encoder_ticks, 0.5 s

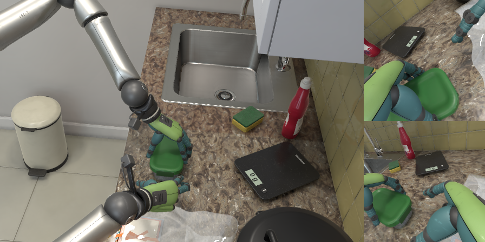R joints 65 17 -69 77 74 -39 51, 623 130 101, -22 73 -65, 96 29 0, 96, tips 15 -12 123, 24 102 126, 6 106 125, -10 40 66, -22 39 59. L joints -60 138 34 100 -114 30 -99, 614 257 67, 0 -12 -99, -100 -8 1, 94, tips 15 8 124, 21 -101 126, 4 -101 126, -13 -101 122, -28 -106 101. Camera 754 -594 1024, -9 72 -69, 98 18 6
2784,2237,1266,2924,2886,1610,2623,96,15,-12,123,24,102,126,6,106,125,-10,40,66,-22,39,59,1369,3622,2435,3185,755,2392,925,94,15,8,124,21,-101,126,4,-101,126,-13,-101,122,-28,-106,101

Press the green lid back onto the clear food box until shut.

2784,2237,1266,2925,2886,1610,2624,96,15,-13,123,24,106,124,6,106,125,-10,40,66,-22,39,59,1379,3623,2434,3188,762,2396,920,79,17,-34,126,20,-79,129,4,-91,126,-13,-96,123,-28,-106,101
